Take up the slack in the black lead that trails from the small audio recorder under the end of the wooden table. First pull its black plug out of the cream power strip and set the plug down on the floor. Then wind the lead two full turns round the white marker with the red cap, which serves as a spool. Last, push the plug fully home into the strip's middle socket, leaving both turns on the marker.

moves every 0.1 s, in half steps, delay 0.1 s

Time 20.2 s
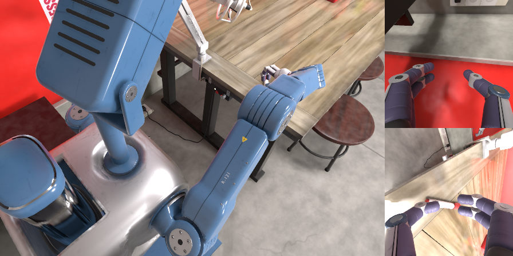C554 R574671428473577558463436568030t500476630i512522630m488523630e535601334 L417745542465574558422512438056t500537645i512464647m488464647e425650444

R493496499489464466500
R493498499489464466500
R493500499487462465500
R494500498486464466500
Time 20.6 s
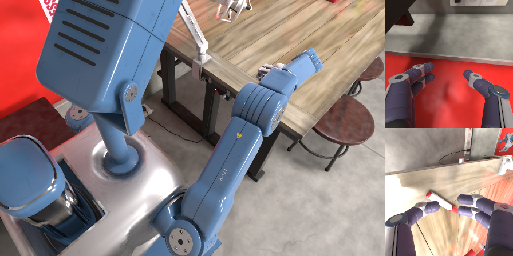C554 R573671428480587544431455558030t500476630i512522630m488523630e532603338 L418746542465574558422512438056t500537645i512464647m488464647e425650444

R497504498483462467500
R498510499484462468500
R500516497485464471500
R502522494484466475500
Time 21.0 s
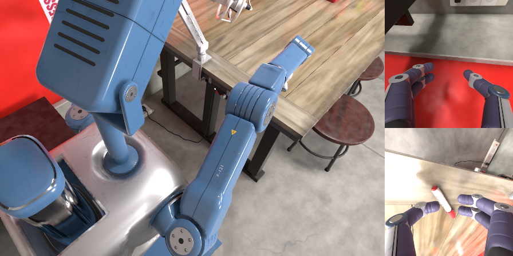C554 R574672428491595531412478541030t500476630i512522630m488523630e530607342 L418746542465574558422512438056t500537645i512464647m488464647e425650444

R502526491485468481500
R503528490487474485500
R500524490490480487500
R497516490493486492500
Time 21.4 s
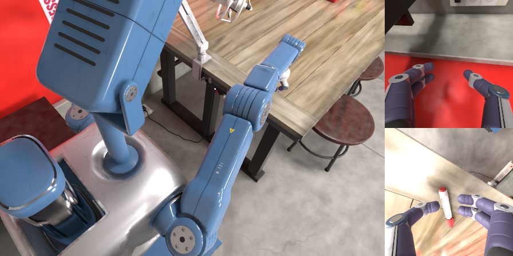C554 R576679428501598519402497520030t500476630i512522630m488523630e530613347 L418746542465574558422512438056t500537645i512464647m488464647e425650444

R497508490495492496500
R495502491498496499500
hold
hold
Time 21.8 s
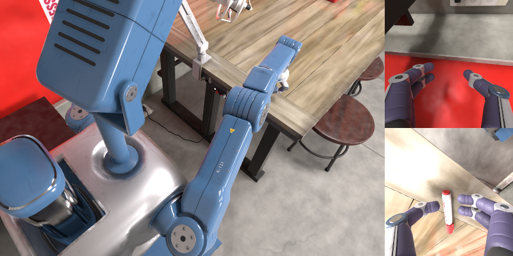C554 R577680428503599516401500514030t500476630i512522630m488523630e530615347 L418746542465574558422512438056t500537645i512464647m488464647e425650444

hold
R493500492
hold
R495504494500500500500
R496510495
